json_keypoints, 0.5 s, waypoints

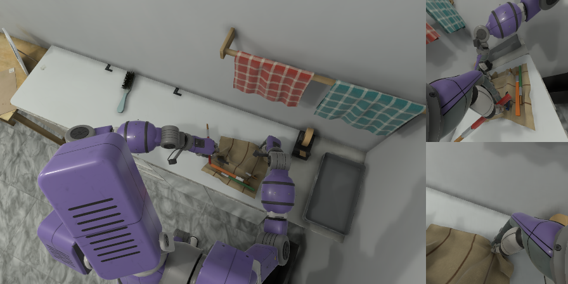R 557 -145 832, -7 35 -94, 100 -1 -8, 0, tips 15 41 125, 20 51 126, 4 51 125, -12 47 122. L 429 44 898, 5 -9 -99, -39 92 -10, 5, tips 15 -37 124, 21 -57 125, 4 -57 125, -12 -55 121. Base. Camera 144 -190 1965, 30 21 -93, 39 -92 -8
{"right": {"points": [565.5, -186.1, 944.8, 547.3, -144.5, 833.3, 567.2, -144.7, 831.7], "thumb": [14.5, 40.7, 125.2], "index": [20.2, 51.3, 125.8], "middle": [4.3, 50.6, 125.2], "ring": [-12.4, 47.2, 121.6]}, "left": {"points": [422.3, 54.4, 1016.9, 424.0, 55.1, 896.3, 433.7, 32.0, 898.9], "thumb": [15.2, -37.0, 124.1], "index": [21.1, -57.4, 125.0], "middle": [4.4, -56.9, 124.7], "ring": [-12.2, -55.1, 121.0]}, "base": [0.0, 0.0, 0.000]}

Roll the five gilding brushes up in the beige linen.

{"right": {"points": [564.8, -182.9, 944.6, 549.2, -146.1, 831.0, 569.7, -146.3, 830.0], "thumb": [17.0, 60.9, 117.4], "index": [19.6, 39.3, 120.9], "middle": [4.6, 46.2, 123.0], "ring": [-12.4, 47.1, 121.6]}, "left": {"points": [449.4, 77.0, 1011.8, 452.0, 77.0, 891.4, 464.9, 61.8, 893.4], "thumb": [16.2, -51.0, 119.1], "index": [20.6, -47.7, 121.3], "middle": [3.9, -54.1, 123.5], "ring": [-11.8, -52.5, 120.0]}}
